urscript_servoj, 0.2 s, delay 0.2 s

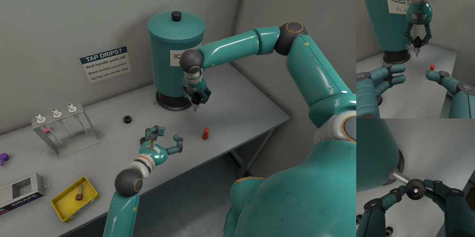R joints 104 67 -87 102 -96 92 43, 509 -288 163, 7 -33 -94, -97 -24 1, 34, tips 0 -27 145, 12 23 146, -12 25 147. L joints 45 31 -32 114 -110 43 -113, 459 -78 171, 26 -93 -27, -96 -27 0, 36, tips 0 27 130, 12 -26 130, -12 -26 131. Torso joints 450. Base. Camera 174 204 756, 41 -47 -78, -74 -67 1
servoj([1.8122, 1.1772, -1.5098, 1.7846, -1.6693, 1.6124, 0.7517]) # right
rq_move(187) # right
set_thumb([0.000, -0.027, 0.145]) # right
set_index([0.012, 0.023, 0.146]) # right
set_middle([-0.012, 0.025, 0.147]) # right
servoj([0.7866, 0.5470, -0.5623, 1.9815, -1.9165, 0.7577, -1.9780]) # left
rq_move(181) # left
set_thumb([0.000, 0.027, 0.130]) # left
set_index([0.012, -0.026, 0.130]) # left
set_middle([-0.012, -0.026, 0.131]) # left
set_torso([0.450])
set_base([0.000, 0.000, 0.0000])

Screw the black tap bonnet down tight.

servoj([1.8159, 1.0765, -1.5138, 1.5005, -1.4747, 1.7341, 1.3244]) # right
rq_move(217) # right
set_thumb([0.000, -0.010, 0.140]) # right
set_index([0.012, 0.012, 0.143]) # right
set_middle([-0.012, 0.011, 0.143]) # right
servoj([0.7905, 0.5470, -0.5608, 1.9857, -1.9207, 0.7606, -1.9722]) # left
rq_move(182) # left
set_base([0.000, 0.000, -0.0001])
